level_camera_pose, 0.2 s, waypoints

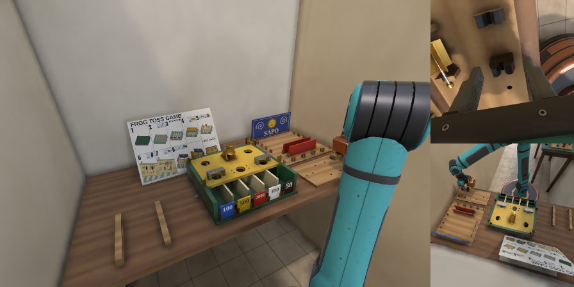R 599 495 796, 0 100 0, 41 0 -91, 52. Base. Camera 1354, -2 43 90, 100 6 0
R650624449500600500541500409052 B500500500

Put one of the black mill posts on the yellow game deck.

R650629449
